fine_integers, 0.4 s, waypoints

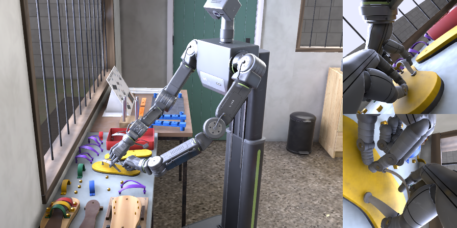R 597 -96 34, 32 -43 -85, 81 59 0, 33, tips 14 7 104, 13 68 104, 5 36 54, -8 33 49, -18 33 45. L 555 -32 22, 25 -57 -78, -31 71 -63, 0, tips 14 -39 102, 13 -49 106, 5 -37 62, -8 -34 55, -18 -33 50. Base. Camera 1231 1521 894, -47 -81 -34, -87 50 1
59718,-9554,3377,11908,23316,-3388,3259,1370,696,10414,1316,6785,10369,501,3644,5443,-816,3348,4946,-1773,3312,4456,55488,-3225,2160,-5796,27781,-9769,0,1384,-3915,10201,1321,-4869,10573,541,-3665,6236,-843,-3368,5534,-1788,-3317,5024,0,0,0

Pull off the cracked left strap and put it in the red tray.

59841,-9415,4905,11860,23361,-3436,1728,1529,4883,9216,1716,3027,9263,501,3744,5343,-816,3448,4746,-1773,3412,4356,55283,-3237,1066,-5822,27861,-9564,3013,1388,90,10603,1337,-4748,10552,541,-3661,6241,-847,-3348,5607,-1769,-3318,5054,-5,2,-1
